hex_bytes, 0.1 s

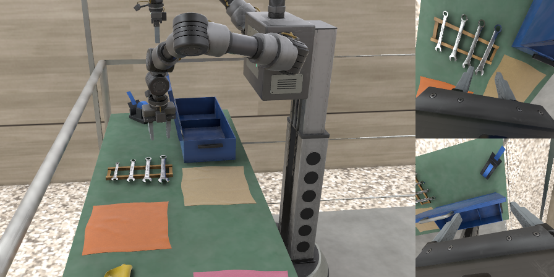R -229 367 1919, 0 100 0, -12 0 99, 110. L -172 614 1381, -1 99 12, 96 -2 27, 48. Base. Camera 786, 0 41 91, 100 0 0

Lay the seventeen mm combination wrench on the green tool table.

8008008008008008000007F582E8AA7E881888D972800800800
